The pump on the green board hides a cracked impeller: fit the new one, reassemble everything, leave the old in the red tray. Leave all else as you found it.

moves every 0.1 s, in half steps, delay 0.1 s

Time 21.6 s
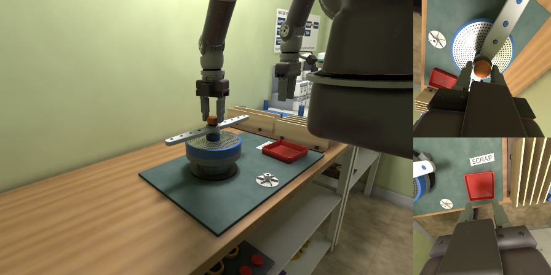C521 R573546457500600500574500567046e588428427 L503555429500600500428500570045e521451380

L500498497500618500500
L500498497499618499500
L500498497499618499500
L500498497500618497500
L500498497501618499500
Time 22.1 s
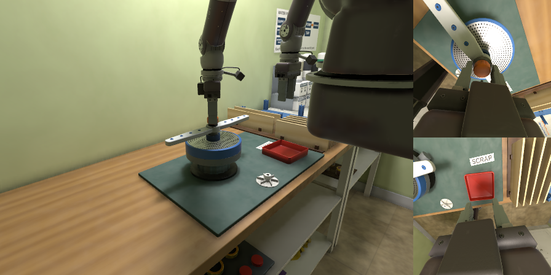C521 R572546457500600500574500567046e588428427 L503555429500600500525500597045e521451380

L500498497500618500500
L500498497500618500500
L501498496500618500500
L500498497500618500500
L500500497500618500500
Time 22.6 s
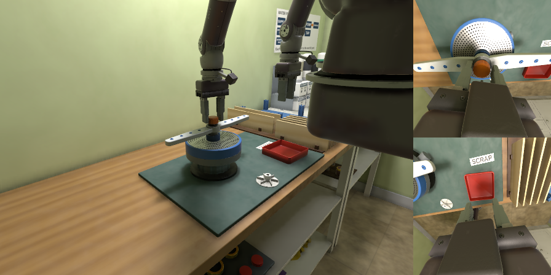C521 R572546457500600500574500567046e588428427 L503554429500600500597500526045e521450380

L500500497499618499500
L500498497499618499500
L500498497500618500500
L501498496500618500500
L501498496500618500500
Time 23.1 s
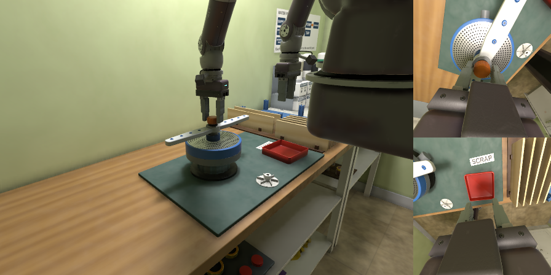C521 R572546457500600500574500567046e588428427 L503555429500600500570500428045e521451380

L500498497500618500500
L500498497501618499500
L500498497501618499500
L500498497500618500500
L500498497500616500500
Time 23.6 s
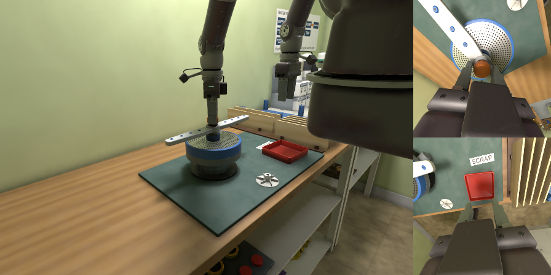C521 R572546457500600500574500567046e588428427 L503555429500600500472500404045e521451380

L501498496500596500482
L501498496500554500500
hold
hold
L500498497500478500500
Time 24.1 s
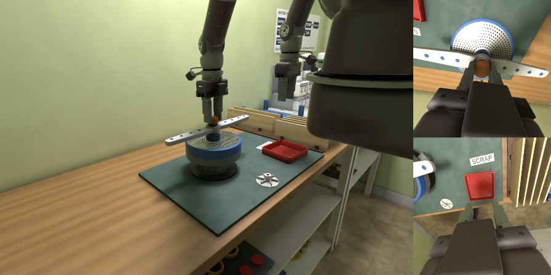C521 R572546457500600500574500567046e588428427 L503555429500600500426500433035e521451380

L500498497500434500500
L500498497500398500490
L500498497500384500500
L500498497500382500500
L500498497500380500500
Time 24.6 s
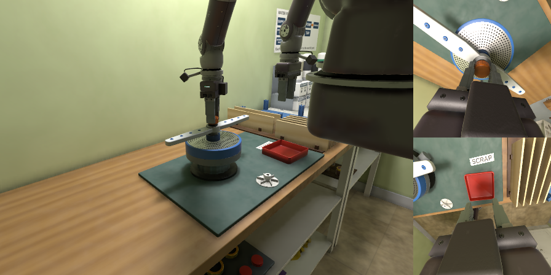C521 R573546457500600500574500567046e588428427 L503554429500600500488500401035e521451380

L500498497499382501500
L500498497499382501500
L501498496501382501500
L501498496500382500500
L501498496500382500500
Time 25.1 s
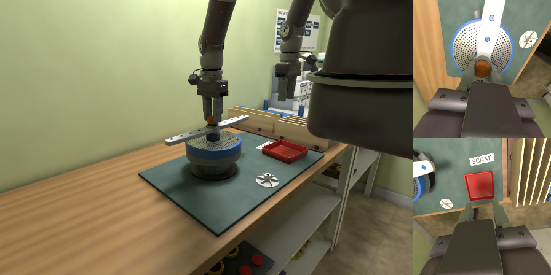C521 R572546457500600500574500567046e588428427 L503554429500600500581500441035e521451380

L501498496500382503500
L501496496499382501500
L501496496500382500500
L501496496501382501500
L501496496500382503500
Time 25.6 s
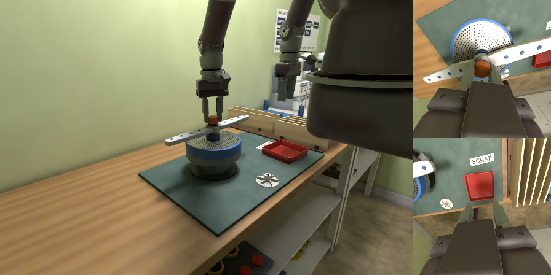C521 R572546457500600500574500567046e588428427 L503554429501600500591499542035e521451380

L501496496499382501500
L501496496499382501500
L501496496499382501500
L501496496499382501500
L503496497499382501500
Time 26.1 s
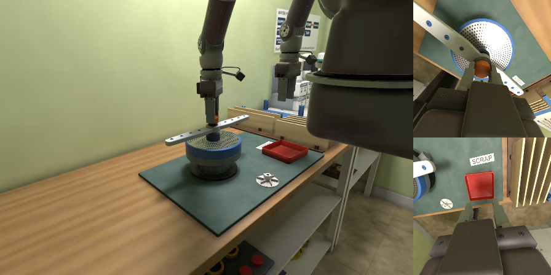C521 R572546457500600500574500567046e588428427 L503554429500600500509500600035e521451380

L503496497499382501500
L503496497500382500500
L503496497500382500500
L503496497500382500500
L503494497500382500500
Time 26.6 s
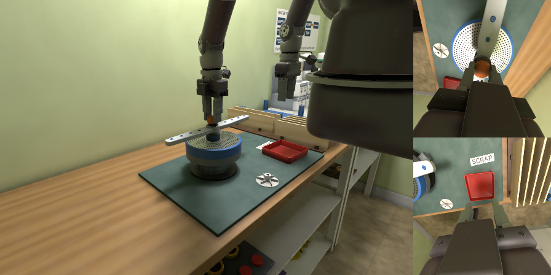C521 R572546457500600500574500567046e588428427 L503554429500600500417500556035e521450380

L501494499500404500500
L501496499500448500500
L501496499500482500500
hold
hold
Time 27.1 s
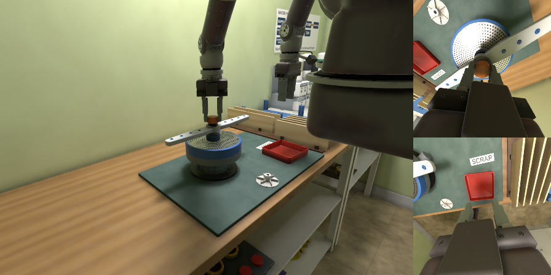C521 R572546457500600500574500567046e588428427 L503554429500600500400500504035e521451380

L501496499500500500510
hold
hold
L501498496
L500500494500522500500
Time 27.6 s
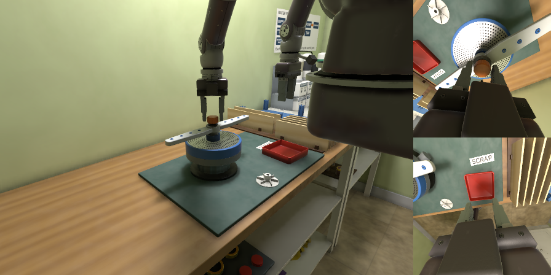C521 R573546457500600500574500567046e588428427 L503554429500600500400500504045e521451380

L498500496500566500500
L500502497500602500500
L500500497500616500500
L500500497500618500500
L500498497499618499500
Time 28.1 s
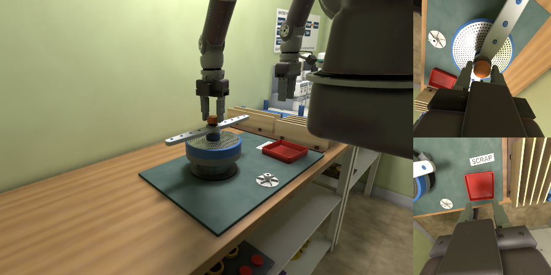C521 R572546457500600500574500567046e588428427 L503554429500600500428500569045e521451380

L500498497499618499500
L500498497501618499500
L501498496501618499500
L501498496500618500500
L500498497500618500500
